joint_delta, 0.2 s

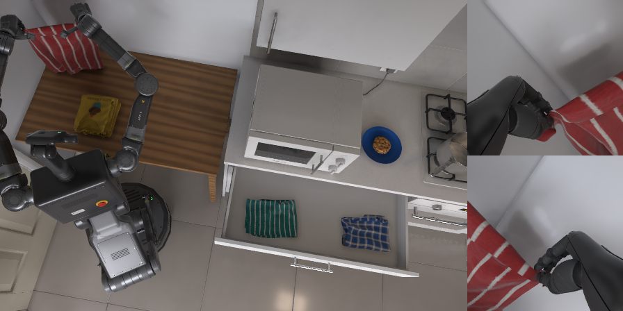R joints 127 38 -82 67 76 -63 24, 700 -246 1205, 43 6 -90, 89 13 43, 0, tips 13 38 124, 24 49 125, 5 55 126, -10 43 56, -22 42 51. L joints 123 2 -72 42 58 -67 35, 732 -1 1207, 43 -6 -90, -89 13 -43, 0, tips 14 -38 124, 21 -52 126, 3 -51 126, -13 -47 122, -28 -49 109. Torso joints 181. Base. Camera -524 -402 2441, 29 -17 -94, -39 -92 5

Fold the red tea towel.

R537504490501495510512500t507538479i494482491m500481489r500500500l500500500 L527504503512492512510500t506462479i499522489m502511493r500500500l500500500 T499 B500500500
